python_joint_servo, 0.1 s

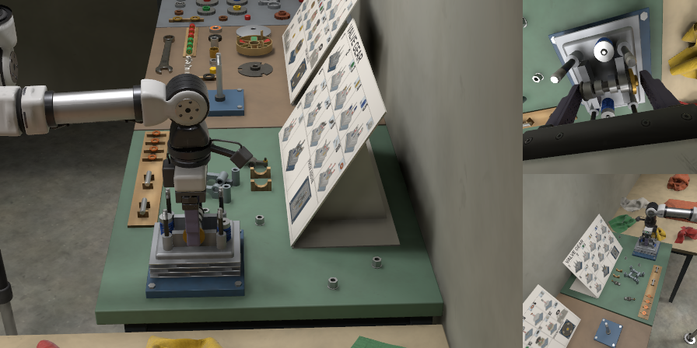R joints 88 103 -89 93 -77 90 5, 651 -349 93, 0 0 -100, 1 -100 0, 84. Torso joints 583. Base. Camera 749 -1532 890, 1 86 -51, 100 -2 -1
arm.servo_j([1.532, 1.801, -1.552, 1.625, -1.343, 1.575, 0.088])
arm.gripper.move(0.084)
torso.move(0.583)
base.move(0.000, 0.000, 0.000)

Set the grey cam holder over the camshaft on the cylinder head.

arm.servo_j([1.532, 1.809, -1.544, 1.621, -1.335, 1.583, 0.086])
arm.gripper.move(0.090)
